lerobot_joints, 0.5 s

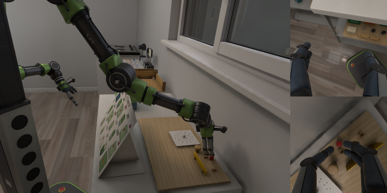R joints 71 29 48 42 -56 80, 334 -797 939, 2 -32 -95, -100 -8 0, 22, tips 0 -20 145, 12 19 146, -12 19 146. L joints 2 -26 110 40 -87 33, 360 130 947, 51 -19 -84, -60 -77 -19, 126, tips 0 75 145, 12 -74 147, -12 -74 147. Torso joints 834. Base. Camera -433 -860 1513, 80 44 -41, 50 -86 5
{"right_j1.pos": 70.8, "right_j2.pos": 28.8, "right_j3.pos": 48.1, "right_j4.pos": 42.3, "right_j5.pos": -56.2, "right_j6.pos": 79.8, "right_grip.pos": 17, "right_thumb_x.pos": 0.0, "right_thumb_y.pos": -19.7, "right_thumb_z.pos": 145.4, "right_index_x.pos": 11.5, "right_index_y.pos": 19.1, "right_index_z.pos": 146.5, "right_middle_x.pos": -11.5, "right_middle_y.pos": 18.8, "right_middle_z.pos": 146.5, "left_j1.pos": 2.1, "left_j2.pos": -25.5, "left_j3.pos": 109.6, "left_j4.pos": 40.0, "left_j5.pos": -86.8, "left_j6.pos": 32.6, "left_grip.pos": 100, "left_thumb_x.pos": 0.0, "left_thumb_y.pos": 75.2, "left_thumb_z.pos": 145.4, "left_index_x.pos": 11.5, "left_index_y.pos": -74.1, "left_index_z.pos": 146.5, "left_middle_x.pos": -11.5, "left_middle_y.pos": -74.1, "left_middle_z.pos": 146.5, "t1.pos": 834.2, "forward.pos": 0.0, "left.pos": 0.0, "turn_left.pos": 0.0}

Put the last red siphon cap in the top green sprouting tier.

{"right_j1.pos": 71.1, "right_j2.pos": 34.2, "right_j3.pos": 34.1, "right_j4.pos": 46.9, "right_j5.pos": -50.1, "right_j6.pos": 71.9, "right_grip.pos": 0, "right_thumb_x.pos": 0.0, "right_thumb_y.pos": -13.3, "right_thumb_z.pos": 145.4, "right_index_x.pos": 11.5, "right_index_y.pos": 11.2, "right_index_z.pos": 146.5, "right_middle_x.pos": -11.5, "right_middle_y.pos": 10.9, "right_middle_z.pos": 146.5, "left_j1.pos": 2.2, "left_j2.pos": -25.5, "left_j3.pos": 109.6, "left_j4.pos": 40.0, "left_j5.pos": -86.9, "left_j6.pos": 32.5, "left_grip.pos": 100, "left_thumb_x.pos": 0.0, "left_thumb_y.pos": 75.2, "left_thumb_z.pos": 145.4, "left_index_x.pos": 11.5, "left_index_y.pos": -74.1, "left_index_z.pos": 146.5, "left_middle_x.pos": -11.5, "left_middle_y.pos": -74.1, "left_middle_z.pos": 146.5, "t1.pos": 834.2, "forward.pos": 0.0, "left.pos": -0.1, "turn_left.pos": 0.0}
